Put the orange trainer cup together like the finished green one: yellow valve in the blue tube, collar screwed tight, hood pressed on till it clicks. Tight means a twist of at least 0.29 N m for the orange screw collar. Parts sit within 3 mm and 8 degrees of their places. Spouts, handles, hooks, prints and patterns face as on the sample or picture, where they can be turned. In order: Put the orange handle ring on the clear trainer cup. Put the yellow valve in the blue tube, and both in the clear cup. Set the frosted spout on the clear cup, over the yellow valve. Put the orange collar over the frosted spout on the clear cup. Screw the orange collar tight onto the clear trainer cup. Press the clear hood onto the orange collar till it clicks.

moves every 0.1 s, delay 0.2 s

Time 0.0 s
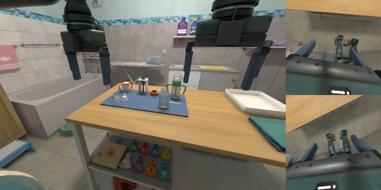C523 R542524315500600500590500457110e571484247 L462526332500600500590500457110e406493287 E525524

hold
E510503
E535511
E564520
E582525
E580524
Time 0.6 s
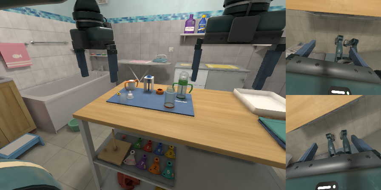C525 R549524311500600500586500450110e572484241 L471525335500600500587500450110e411492295 E530525

E556517
hold
hold
hold
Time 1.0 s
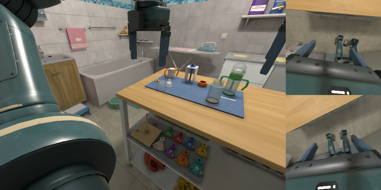C530 R573522292500600500567500426110e573481219 L505523339500600500567500426110e436490319 E547531

hold
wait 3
R500496500e500496500 L500496500e500496500
R500489500e500489500 L500489500e500489500
R500482500e500482500 L500482500e500482500
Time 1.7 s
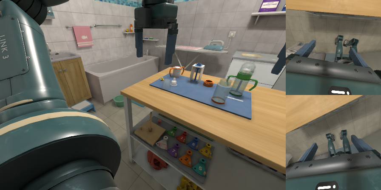C531 R574522291500600500565500424110e573481217 L507523339500600500566500425110e438490320 E549531

R500476500e499479501 L500476500e501478499
R500475500e499479501 L500475500e501478499
R500477500e500480501 L500478500e501479500
R500479500e500480500 L500479500e500479500
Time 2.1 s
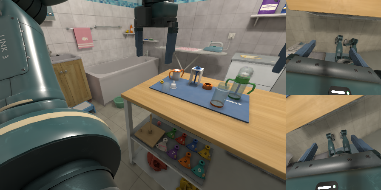C531 R574521291500600500565500424110e572481217 L507522339500600500566500425110e438490320 E549531

R500483500e501480499 L500482500e499481501
R500490500e501483498 L500490500e498485502
hold
hold
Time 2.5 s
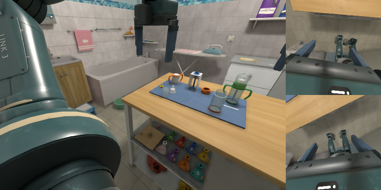C531 R574520291500600500565500424110e572481217 L507522339500600500566500425110e438490320 E549531

R500500500
hold
hold
B501502497
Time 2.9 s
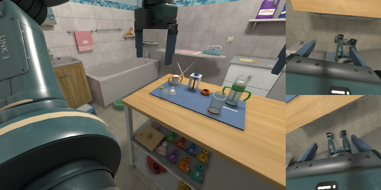C531 R574522291500600500565500424110e573481217 L507523339500600500566500425110e438490321 E549531

B504507487
B509515473
B514522460
B517526452
B518529447
